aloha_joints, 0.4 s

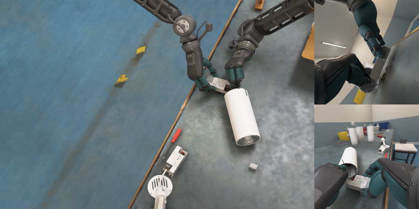R joints 50 1 -98 72 5 -36 118, 454 238 36, -7 62 -78, 99 10 -1, 34, tips 14 22 124, 23 71 125, 6 71 125, -10 43 56. L joints 25 59 -90 101 -67 -73 103, 457 320 43, 74 38 -56, -67 35 -66, 0, tips 14 -40 125, 17 -49 125, 6 -45 66, -10 -42 58. Torso joints 409. Base. Camera 1242 498 1352, -42 -27 -87, -42 90 -8
[0.439, 1.023, -1.572, 1.757, -1.164, -1.283, 1.793, 0.00, 0.014, -0.040, 0.125, 0.017, -0.049, 0.125, 0.006, -0.045, 0.066, -0.010, -0.042, 0.058, 0.868, 0.018, -1.713, 1.257, 0.082, -0.635, 2.065, 0.35, 0.014, 0.022, 0.124, 0.023, 0.071, 0.125, 0.006, 0.071, 0.125, -0.010, 0.043, 0.056, 0.409, 0.000, 0.000, 0.000]

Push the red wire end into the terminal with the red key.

[0.433, 1.027, -1.573, 1.774, -1.166, -1.293, 1.783, 0.00, 0.015, -0.051, 0.122, 0.018, -0.042, 0.122, 0.006, -0.045, 0.066, -0.010, -0.042, 0.058, 0.868, 0.018, -1.712, 1.257, 0.082, -0.635, 2.065, 0.20, 0.018, 0.053, 0.114, 0.021, 0.054, 0.120, 0.005, 0.058, 0.120, -0.010, 0.043, 0.056, 0.409, 0.000, 0.000, 0.000]
